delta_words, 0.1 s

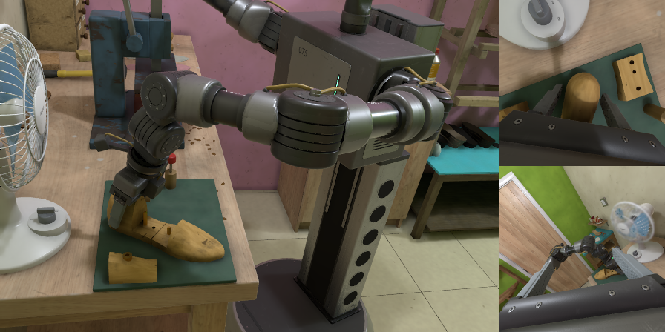R -73 175 1012, -10 15 -98, -93 34 14, 110. L -179 579 724, -30 95 12, 38 1 92, 72. Camera 623, 6 53 85, 99 -11 0

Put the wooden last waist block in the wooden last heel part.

R right 0 L left 2 up 35 away 4 ccw 1
